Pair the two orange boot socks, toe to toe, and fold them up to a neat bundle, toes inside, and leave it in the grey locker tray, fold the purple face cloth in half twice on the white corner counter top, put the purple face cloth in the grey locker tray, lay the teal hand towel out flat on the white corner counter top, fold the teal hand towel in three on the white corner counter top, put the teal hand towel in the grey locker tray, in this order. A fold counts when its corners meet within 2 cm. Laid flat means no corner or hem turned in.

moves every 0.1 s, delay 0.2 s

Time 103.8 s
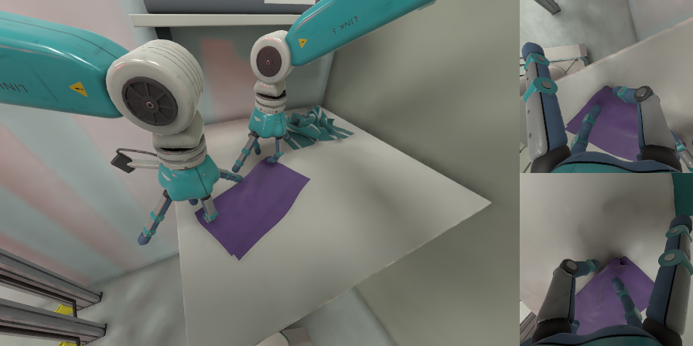C542 R503566340492600506569510428029t500479623i595500609m500521623r405500610e563479306 L473566299492599506431490572029t500522623i595500610m500479623r404500609e408495284 E494542

R518499484498532500500 L519499488498533500500
R519501482498534500500 L520502487497536500500e516493507
R519501482498535500500 L521501488497537499500
R519501483497535499500 L521501487497536499500
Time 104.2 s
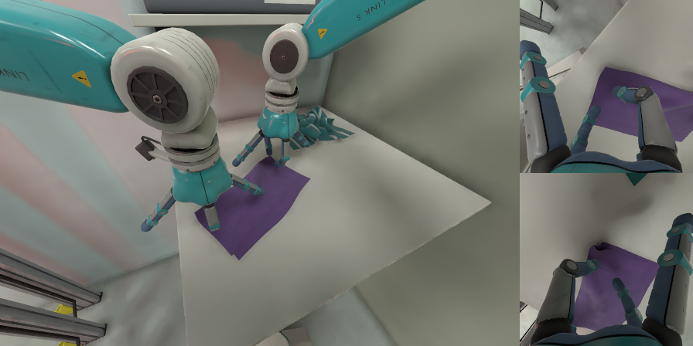C542 R510564335495600506535507407029t500479623i596500608m500521623r404500609e569474307 L480565295495600506467492594029t500521623i596500609m500479623r404500608e413493286 E494542

R519502482497535499500 L521502487497536500500
R519502482497534500500 L521502488498536500500
R519502483497534500500 L521501488498537500500
R519501482497535499500e512495499 L520501487497537500500
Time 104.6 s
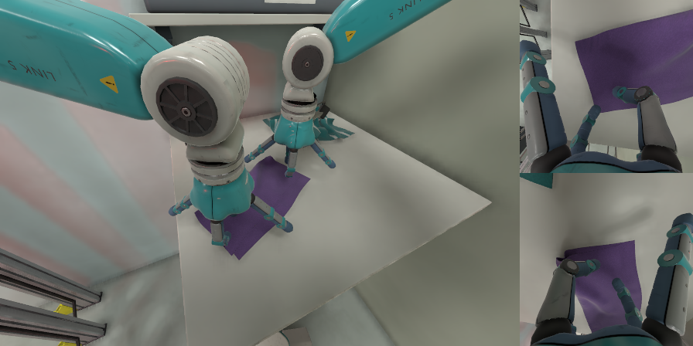C542 R518565327499600504485503401029t500479623i596500608m500521623r404500609e575471307 L489566290498600504521497598028t500521623i596500609m500479623r404500608e420490289 E494542

R517501483498532499500 L519501488497534499500
R511500490499520500500 L512501492498521499500
R505500496499508500500
L501499499500501500500
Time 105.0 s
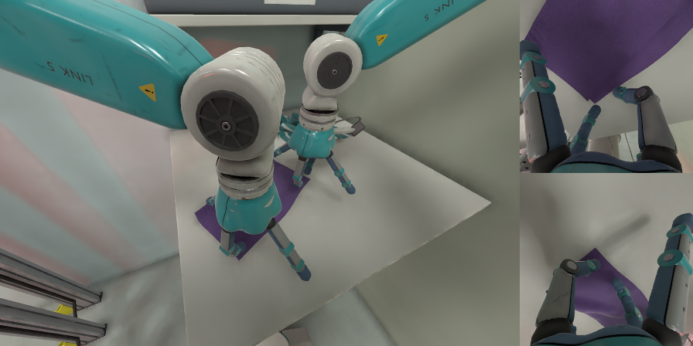C542 R525567320500600500441500419029t500479623i596500608m500521623r404500609e581469307 L497567285500600500566500575028t500521623i596500609m500479623r404500608e429489290 E494542

R499498499
R499499499 L500499500
R499503501 L498503501500499500500
R498508502500501500500 L496508503500498500500
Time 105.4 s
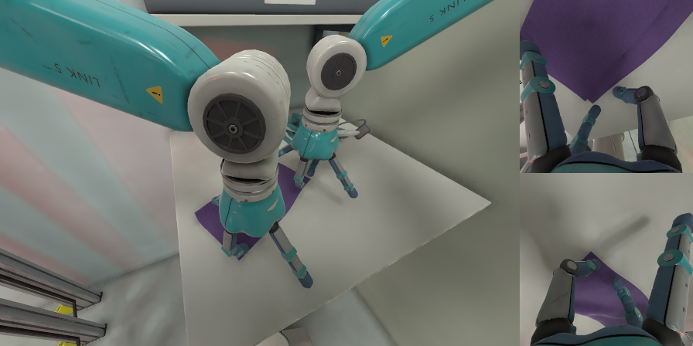C542 R526567320500600500439500421029t500479623i596500608m500521623r404500609e582470306 L498567285500600500568500574028t500521623i596500609m500479623r404500608e430489290 E494542

R499511502 L496511503
R500511500 L498511501
R500507499 L500506499
L500501499
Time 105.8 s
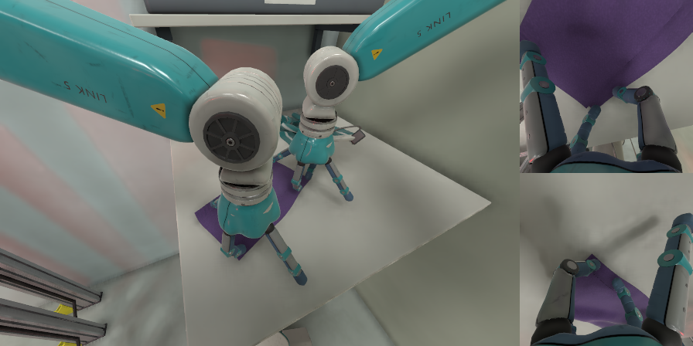C542 R525571321500600499438500422029t500479623i596500608m500521623r404500609e581472306 L497571286500600500566500575028t500521623i596500609m500479623r404500608e429491289 E494542

Lt500498499m500503499
Lt500495498i498500502m500508497r502500502
Rm500501501 Lt500493497i494500505m500510496r506500505
R500498500t500500501 L500497499t500494498i493500506r507500505
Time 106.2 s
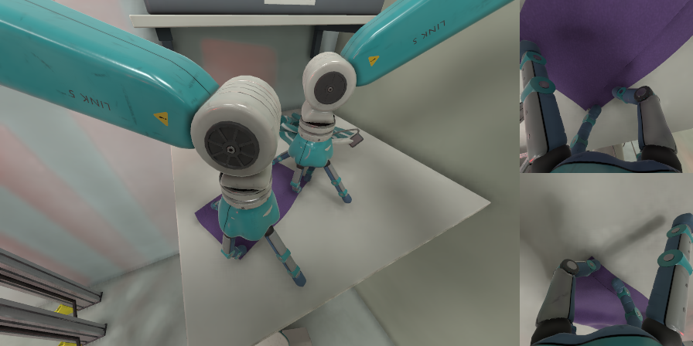C542 R525572321500600500438500421028t500479623i596500608m500520622r404500609e580474306 L497572286500600500566500575025t500520622i596500609m500481622r404500608e429492289 E494542

R500495500 L500494499t500497499i494500505m500503499r506500505
R498495501m500501501 L499495501t500506503i504500496m500491504r495500496
R496498502 Li504500496
R496502502 L499501500i503500497
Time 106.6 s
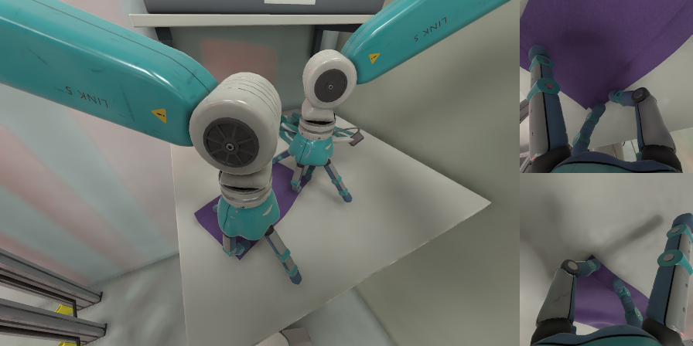C542 R525571321500600499438500422029t500479624i596500608m500521623r404500609e581473306 L497571286500600500566500575012t500514620i590500614m500489619r410500614e429492289 E494542

R499504501 L500504499i503500497
Rm500499499 L500503499
R501502499t500499500
Rt500499499 Lm500498501
